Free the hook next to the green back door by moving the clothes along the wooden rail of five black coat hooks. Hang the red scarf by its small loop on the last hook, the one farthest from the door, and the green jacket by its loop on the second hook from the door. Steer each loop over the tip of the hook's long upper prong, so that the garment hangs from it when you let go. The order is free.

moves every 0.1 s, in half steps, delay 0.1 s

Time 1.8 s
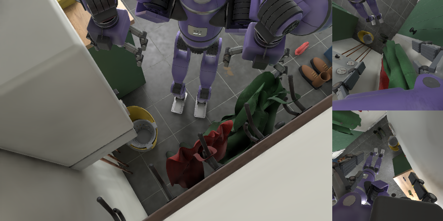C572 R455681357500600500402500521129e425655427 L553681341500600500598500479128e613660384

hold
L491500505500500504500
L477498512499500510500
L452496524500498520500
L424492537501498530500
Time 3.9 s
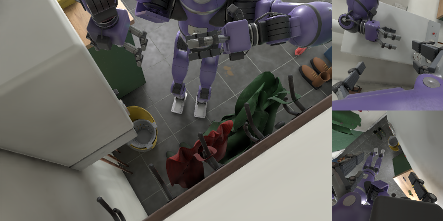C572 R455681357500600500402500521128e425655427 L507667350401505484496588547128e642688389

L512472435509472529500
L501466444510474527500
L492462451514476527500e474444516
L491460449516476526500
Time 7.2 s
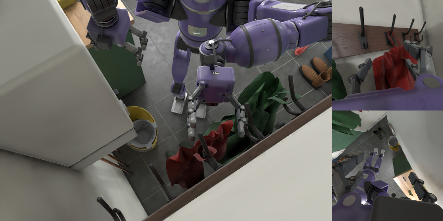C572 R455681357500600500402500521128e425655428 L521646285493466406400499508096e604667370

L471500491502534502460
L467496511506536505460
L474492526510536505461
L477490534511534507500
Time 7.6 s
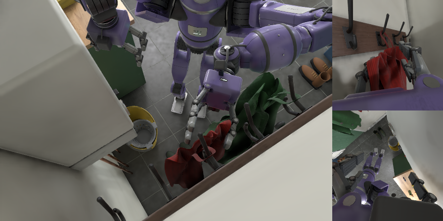C572 R455681357500600500402500521128e425655427 L516646284471468410405496532063e612672369

L481488534511530509500
L485490527509522507500
L488494519506514503500
hold
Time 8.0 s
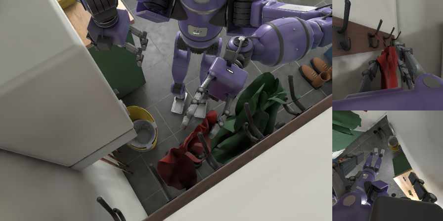C572 R455681357500600500402500521128e425655427 L513643291455473415414488550050e618673373

L498500504500502500500
hold
L502500500500500500460
L500500500500500500460
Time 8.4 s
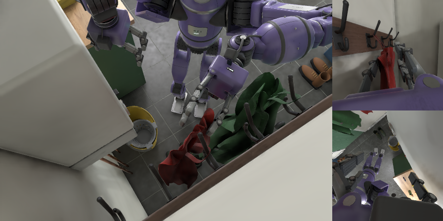C572 R455681357500600500402500521128e425655427 L512643291453473416415488551050e619674373

L500500500500500500460
L500500500500500500460
L500500500500500500468
hold
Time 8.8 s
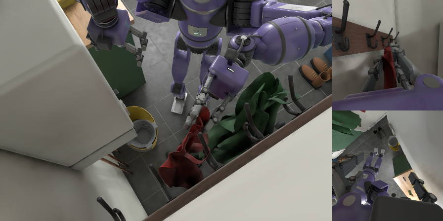C572 R455681357500600500402500521128e425655427 L512643291453473416415488551027e619674373

hold
hold
L498496504504500504500
L493492509507500509500
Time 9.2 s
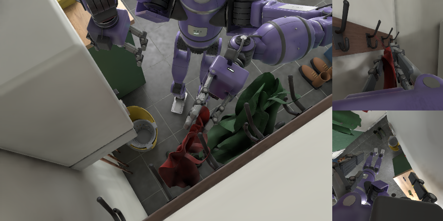C572 R455681357500600500402500521128e425655427 L512643291453474416415487551026e619674373

L490482517507500511500
L490472523505500511500
L491460527498500502500e492478517
L487454531491500489500
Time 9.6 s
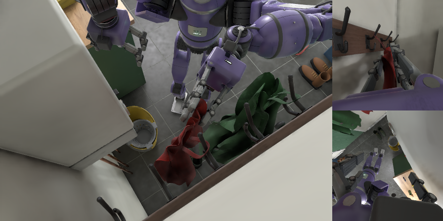C572 R455681357500600500402500521128e425655427 L510639295455475414416479550026e617671374

L470462539488500483500
L448472539486500483500
L429488506489498489500
L417498468494498495500
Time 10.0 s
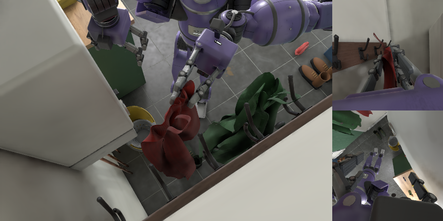C572 R455681357500600500402500521128e425656427 L502631303452473417414494551026e612665377

L412504448498498498500
L415502446
L418500448498498500500e410492472
L420498450
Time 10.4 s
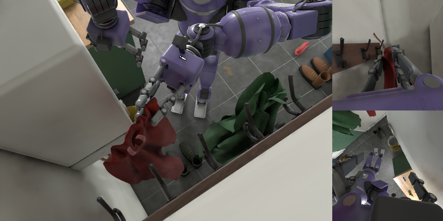C572 R455681357500600500402500521128e425656427 L482632291453473416413496550026e594662369

L424500449498498500500
L431502443
L452502451
L475502468
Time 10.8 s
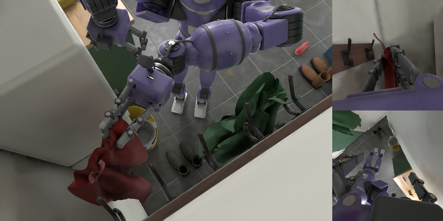C572 R455681357500600500402500521128e425656427 L466632280454473415413496549026e574663364

L493498485
hold
hold
hold
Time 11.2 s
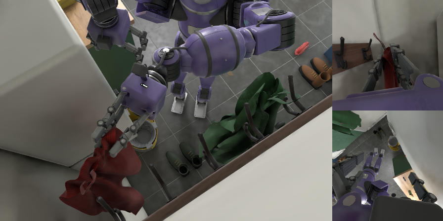C572 R455681357500600500402500521128e425656427 L464632277454473416413496549026e569664362

L498502498
hold
hold
L500498502
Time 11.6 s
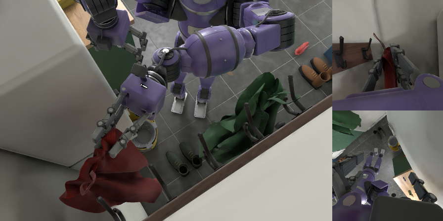C572 R455681357500600500402500521128e425656427 L464632276454473415413496549026e569664362

L500498500
hold
hold
hold
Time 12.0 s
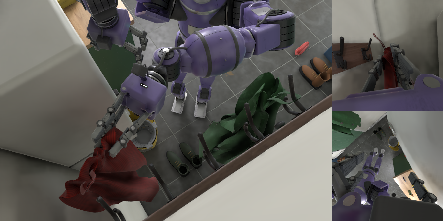C572 R455681357500600500402500521128e425656427 L464632277454473415413496549026e569664362

L507498491500500502500
L514500481502500504500
L515508473507500511500
L511516471510500517500
